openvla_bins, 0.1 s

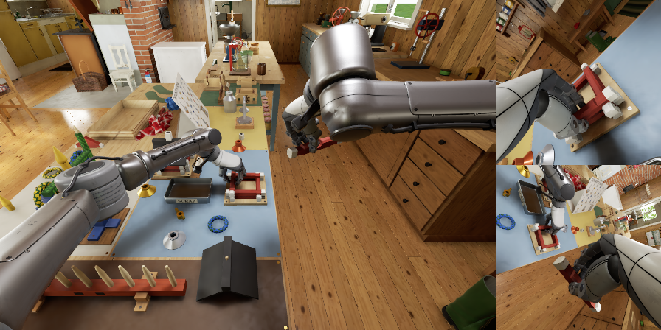R 139 -47 518, 39 64 66, -50 -46 73, 13, tips 16 36 134, 25 66 135, 7 64 135, -11 46 60. L -57 61 880, 3 64 77, -100 4 0, 17, tips 16 -32 134, 26 -65 136, 7 -66 135, -11 -47 60. Base. Head 0 38. Camera 645, 0 -79 -62

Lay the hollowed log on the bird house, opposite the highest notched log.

128 128 128 128 128 128 0 128 128 128 128 128 128 128 128 128 128 128 128 128 128 128 128 128 128 60 128 130 128 128 125 128 128 126 128 128 129 130 128 128 128 128 128
